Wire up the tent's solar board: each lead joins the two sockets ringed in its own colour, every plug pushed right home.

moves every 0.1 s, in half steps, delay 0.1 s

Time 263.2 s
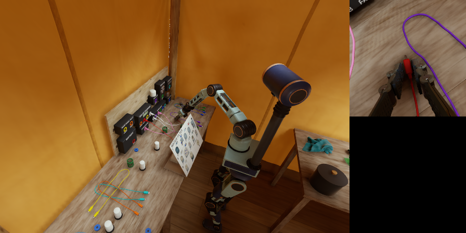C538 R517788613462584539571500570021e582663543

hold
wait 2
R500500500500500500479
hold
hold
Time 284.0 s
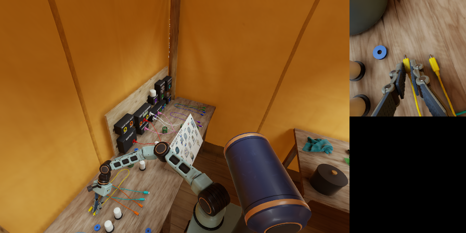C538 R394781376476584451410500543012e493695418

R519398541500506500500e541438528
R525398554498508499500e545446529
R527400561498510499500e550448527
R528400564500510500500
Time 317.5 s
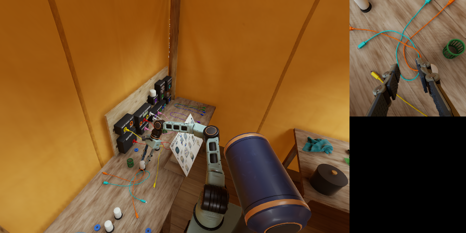C538 R460757449467587462423499564035e562681439

R560568420503428497500e495532502
R557570427501440498500e495532502
R549570437501454498500
R530562460501474498500e499528502
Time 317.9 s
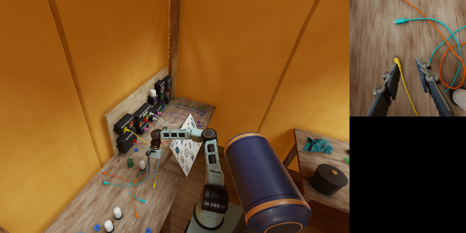C538 R473772433491588453402499518035e560687439

R513550481e500528500
R505532493e501516503
Re501504503
hold
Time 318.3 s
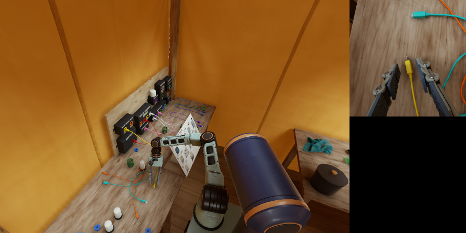C538 R477783427497588452400500506035e560692439

hold
hold
hold
R500502500502500501486
R501506503502502501500
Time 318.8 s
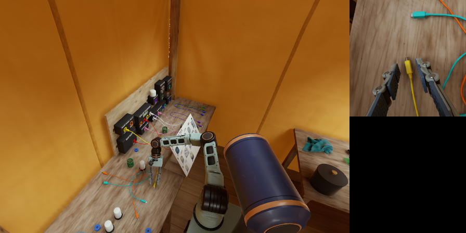C538 R477783427497588453400500506035e560692439

R501510503
R502510501500504500500
R502510501
R502510501
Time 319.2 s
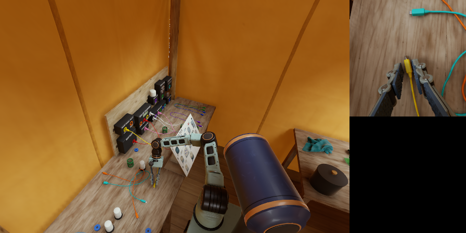C538 R477785427496588453400500508021e561693439

R500512500
R500512500
R500512500
R500510500
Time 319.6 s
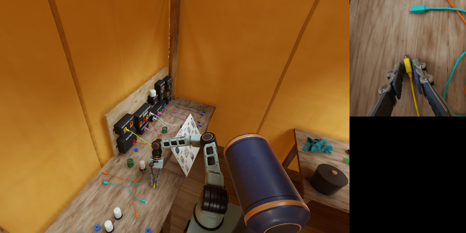C538 R477787427496588453400500509021e561694439

R500510500
R500512500
R500500500
hold
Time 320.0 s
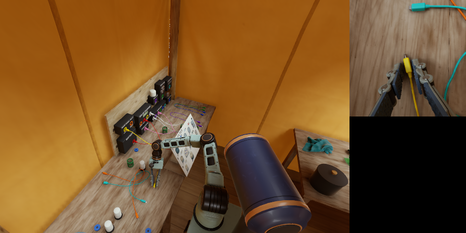C538 R477789427496588453400500509021e560695439

hold
hold
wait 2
R500500500500500500479
hold
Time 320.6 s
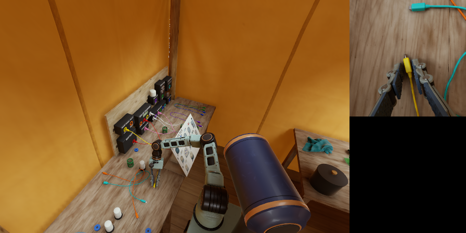C538 R477789427496588453400500509021e560695439

hold
hold
hold
hold
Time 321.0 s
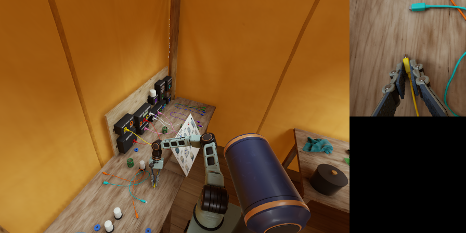C538 R477789427496588453400500509011e560695439

R499478502
R499450504501502498500
R497424520501506498500
R494408538498512499500e514458497
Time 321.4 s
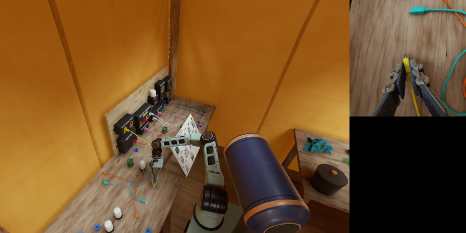C538 R477784428496589454400500509011e561691439

R492408561498520499500e512464496
R488410579498528499500e501462496
R485412588498534499500e497466497
R486414591500536500500
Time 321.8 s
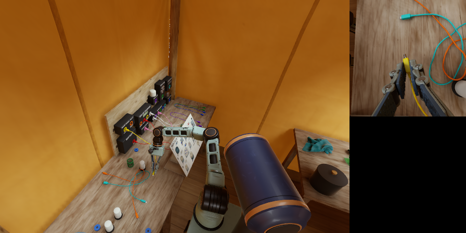C538 R475764440489588454403500524011e562682438

R486416589500538500500
R485414588500542500500
R485414586500544500500
R486410584502544501500e487470495
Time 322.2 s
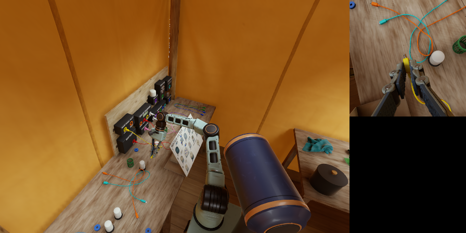C538 R472745459477588459414501551011e560674438

R486404574502542501500
R483396562499544502500
R480388542499542504500
R481382527497540508500
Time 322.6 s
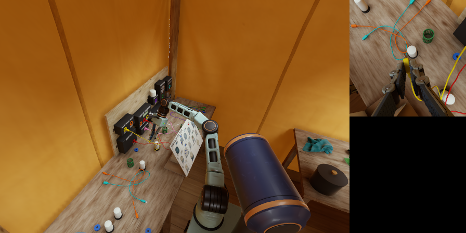C538 R468723475464588469435500576011e557666436

R482380508495538509500e519450477
R481380493494536511500e526448476
R482390479497528509500e527446472
R484402473497522509500
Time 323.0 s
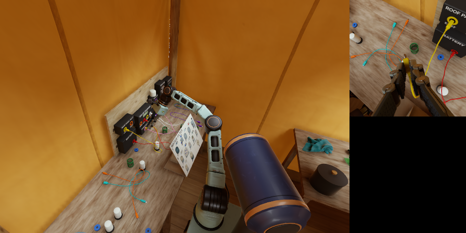C538 R464697478451584478460500591011e560654431

R487422476497516508500
R492442482498512506500
R495472490
R499492497
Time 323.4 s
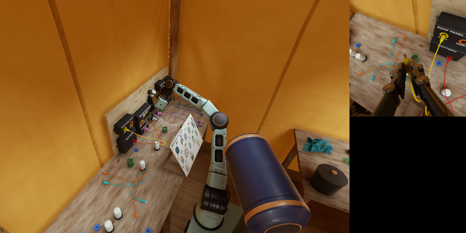C538 R462680473444582484472500596011e564644426

hold
hold
hold
hold
